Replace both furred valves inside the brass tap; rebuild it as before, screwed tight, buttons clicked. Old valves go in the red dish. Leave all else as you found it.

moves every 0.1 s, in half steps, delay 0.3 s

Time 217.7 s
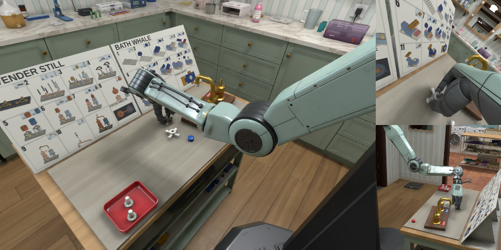C540 R479632417502600504546495588009t519534649i521572650m508552587r487549577e537572335

R500494500m500500496r500501497
R500476500
R506454500500498500500
R522430504500492500500m500501499r500501499
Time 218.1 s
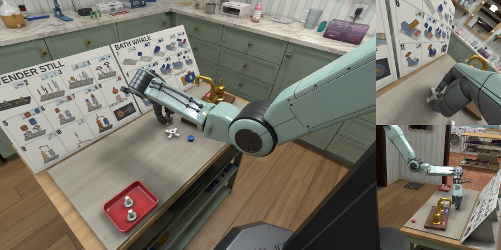C540 R479631417502600504546495588009t520534649i521573650m508552582r487549573e537572335

R540418509500488500500
R558418513500484500500t500507499i501493498m500501499r500501499
R573424515500482500500t500508498i501491497m500500498r500501498
R584424518499478498500t501510498i502490497m500500498
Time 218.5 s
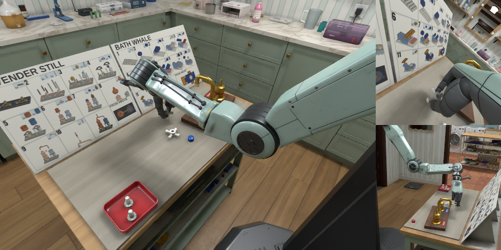C540 R481622417502600505544495590010t520534649i521573650m508553579r487550571e539574334

R591424522499476498500t501511497i501489497m500500498r500501498
R599428532500474500500t502513497i502489497
R600434545500472500500
R595448563499472498500i502488496
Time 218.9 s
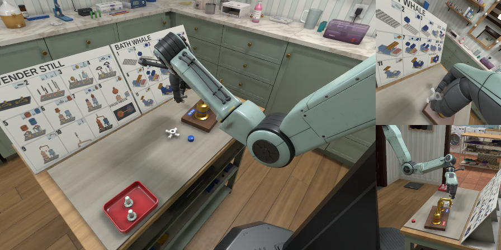C540 R496604420501600505531495595010t520534649i521572650m508553577r487551569e550579333

R589464579499474498500t501512497
R580482594499474498500
R572498600500476500500
R560522589502480499500
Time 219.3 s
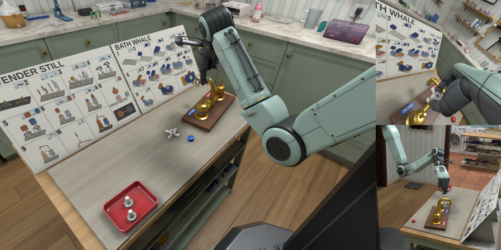C540 R517590430500600505510495599009t520535649i521573650m508554576r487552568e560580337

R547544572502486499500
R527552544502490501500
R510550520502494501500
R503536503502496499500
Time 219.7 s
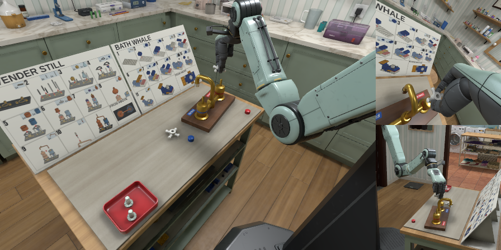C540 R534590450500600504492496600009t520535649i521572650m508554576r487552568e567577349

R500514500
Rt501511497i501490497m500501499
Rt501507498i501494498
Rt501505499i501496499m500500501
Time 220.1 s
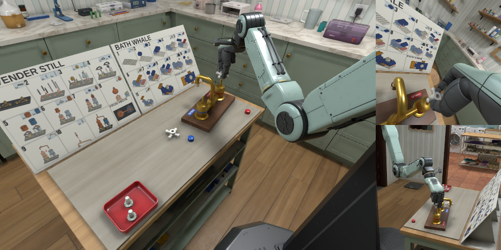C540 R538600457499600504486496599009t520535649i521572650m508554576r487552568e570577349

Rr500499501
R498502499m500499502r500499502
R498508499
R500514500
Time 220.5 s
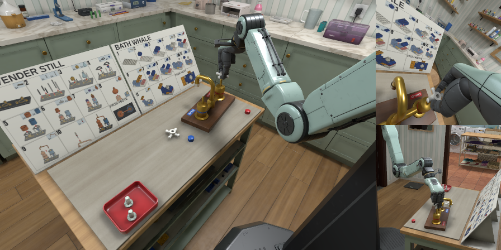C540 R538600457499600505486495599010t520534649i521573650m508554576r487552568e570577349

R500514500
R499510498
hold
R500502500i501494498m500500501
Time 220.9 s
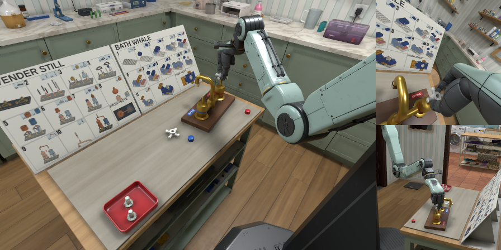C540 R537601457500600505486495599010t520534649i521573650m508553578r487551569e570577348

Rt501506499i501493498
Rt501508498i501492498m500500499r500500499
R500502500t501514496i501487496m500500499
R500504500t503524492i504476491m500500501r500500501
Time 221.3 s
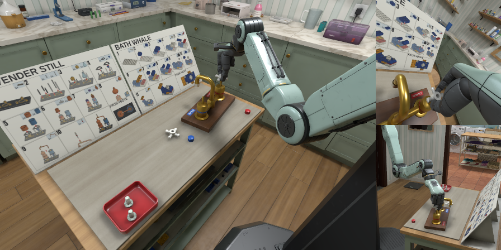C540 R537602457499600505486495599010t520534649i522573650m508553578r487551569e570578348

Rt504536486i506465484m500500501r500500501
R500504500t505536485i507464482m500501499r500500499
R500508500t505537485i506463482
R500520500i506464482m500500498r500501498
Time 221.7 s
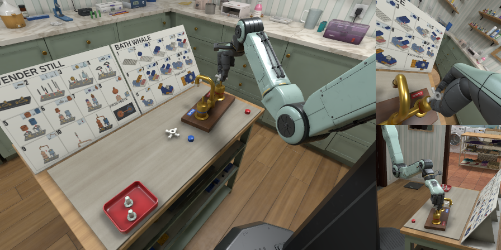C540 R537603457499600505486495599008t520536648i521573650m509553578r487551569e570578348

R500530500m500500499
R500536500
R500544500
R501548502
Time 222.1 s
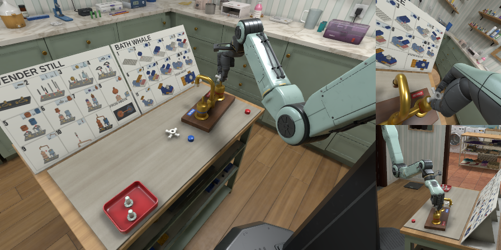C540 R537604457499600505486495599008t520536648i521572650m509554577r487551568e570578348

R500548500
R500548500
R500544500
R500544500
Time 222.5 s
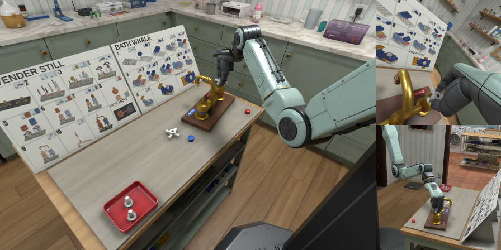C540 R537608457499600505486495599008t520536648i521572650m509554576r487552567e570578346

R500536500
R500520500
R500510500
R500508500
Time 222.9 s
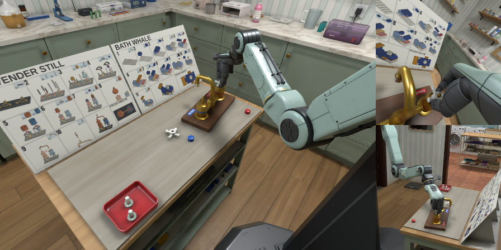C540 R537610457499600507486493599008t520536648i521571649m509554576r487552567e571579346

hold
hold
R500504500t502523492i504478491
R500500500t500504499i500496499
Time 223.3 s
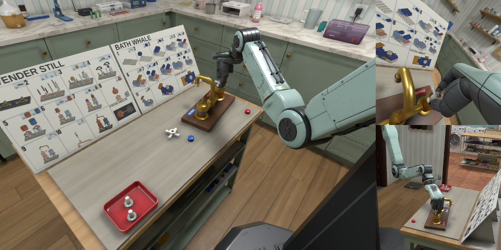C540 R537610457499600505486495599008t520536648i521571649m509554576r487552567e571579346

R500498500t500499500i500501500
hold
Rt501500500
Rt501500500i500500499
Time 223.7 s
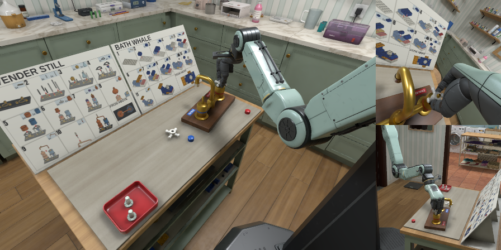C540 R537610457499600505486495599010t519534648i521573650m509554576r487552567e570579346

Rt500497500i499503500
R500498500t500493500i499509500m500501504r500498505
R500490500t500490500i498513500m500498508r500497508
R501478498t500490500i499513500m500499505r500497508
R503464497t500495500m499499507r500499506
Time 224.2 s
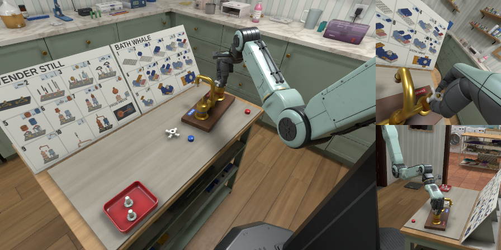C540 R537610457500600505486495599015t520531649i521576650m509554576r487552568e570579346

R509456495m499500506r500500504
R525464485500502500500m500500505r500500503
R545482469498504501500
R566502454498504501500m500500501
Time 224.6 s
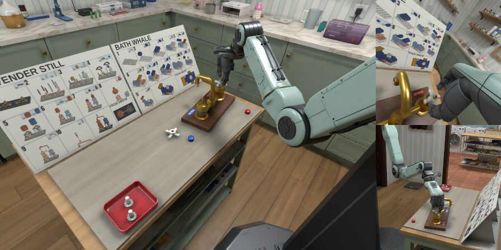C540 R538604456499600505486495599031t519521649i519590650m508553585r487548577e570578347

R582520444500506500500m500500501
R587536440499508498500
R584548443498506499500
R569562456498506499500
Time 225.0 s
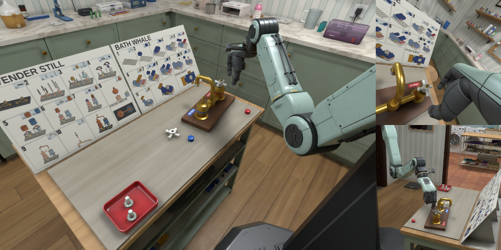C540 R549601449499600505489495599031t519521649i520591650m508553589r487548580e574581342

R549570467498506501500
R526562482
R510548493499502498500
R503526497
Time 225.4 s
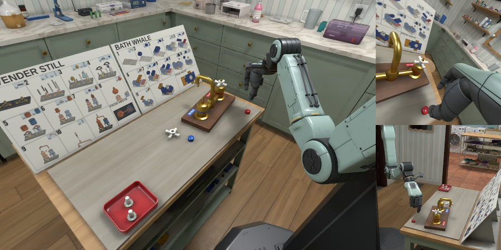C540 R566613437500600504494496600032t519521649i520591650m508553589r487548580e581587327

hold
hold
hold
R499518502t500502500i500499500
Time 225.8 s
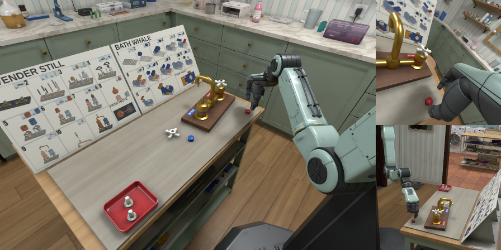C540 R568621436500600504495496600031t519521649i520591650m508553589r487548580e582588321

R499534504t500505500i500496500
R501540502
R502534499t500504500i500496500
R502528499t500504500i500496500
R500522500i500496500
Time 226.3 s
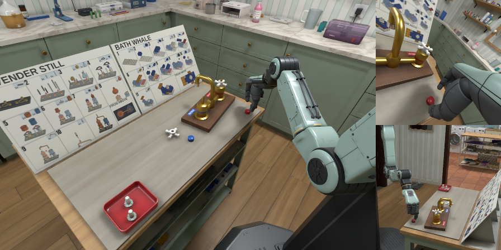C540 R568625436500600504495496600029t520523649i520590650m508553589r487548580e582588320

Rt500504500i500496500
Rt500504500i500496500
R500500500t500504500i501496500
Rt500504500i501496500
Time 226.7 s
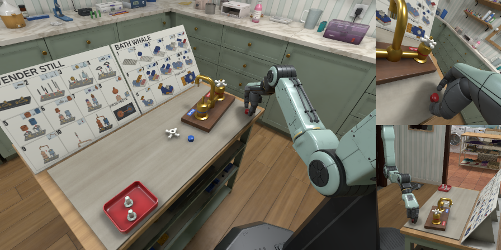C540 R569631436500600504495496600021t520528649i520585650m508553589r487548580e582588319

Rt499504500i500496500
Rt500504500i500496500
Rt500504500i500496500
Rt500504500i500496500
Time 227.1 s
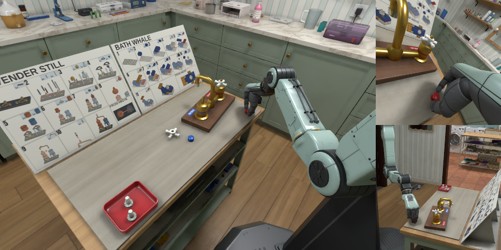C540 R568632436500600504495496600014t520533649i521580650m508553589r487548580e582588319

Rt500502499i500498499
Rt500506498i501494498m500500498r500500498
Rt501511497i502489497m500499496r500500496
R500498500t501512497i502489497
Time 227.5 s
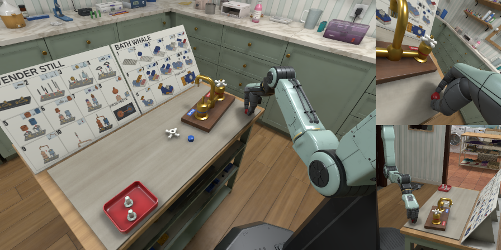C540 R568632436500600504495496600009t520536649i521576650m508553589r487548580e582588319

R500484500t501512497m500500496r500500496
R500464500i501489497m500500496r500500497
R498442501m500500496r500500497
R495424504m500500496r500501497
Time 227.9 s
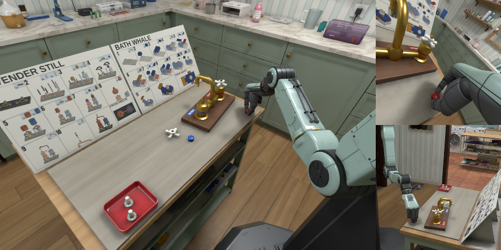C540 R568632436500600504495496600007t520537648i521575650m508552586r487548576e582588319

R484408511
R474400518m500500496r500501497
R460410526
R444432537m500501497r500501498
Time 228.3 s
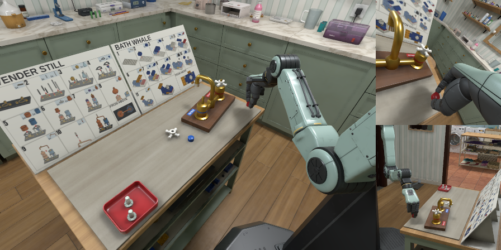C540 R568620436500600504495496600007t520537648i521575650m508552581r487549572e582588322

R428460547
R418482554m500502499r500502498
R420496554
R428502547
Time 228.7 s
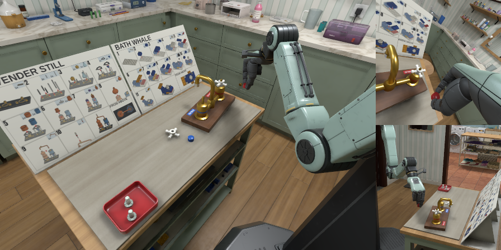C540 R559601442500600504495496600007t520537648i521575650m508553577r487550569e578584334

R445506534
R465508522
R484506511
hold
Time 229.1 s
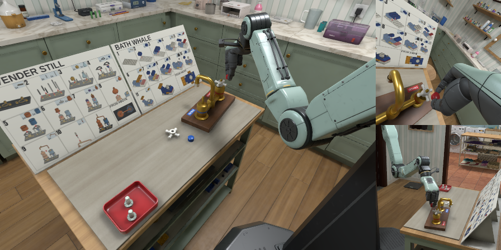C540 R542599454500600503495497600008t520537648i521575650m508554576r487552567e570578347

hold
hold
R501504498
R501508498
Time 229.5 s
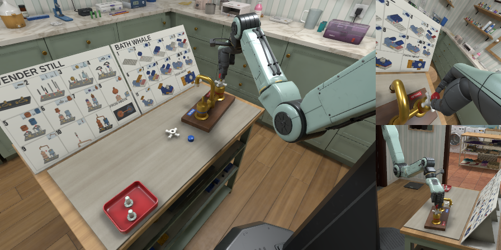C540 R537600457500600504495496600008t520537648i521575650m508554576r487552567e568577349

R501514498
R501520498
R500516500
hold
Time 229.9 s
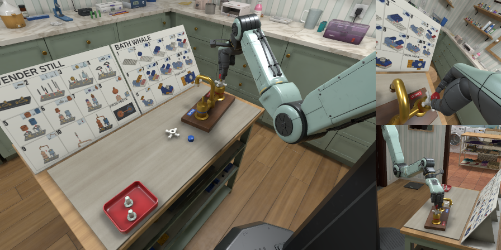C540 R537601456500600504495496600008t520537648i521575650m508554576r487552567e569577348

R500498500
hold
hold
hold
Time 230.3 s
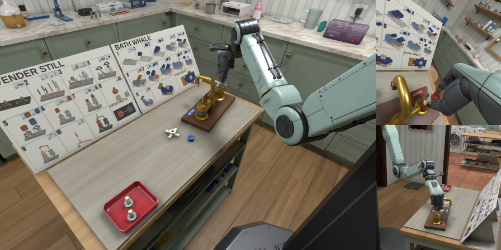C540 R538604456500600504495496600008t520537648i521575650m508554576r487552567e569578347

R500502500t501506499i501494499
Rt500499500i500499500
R500502500i500501500
hold
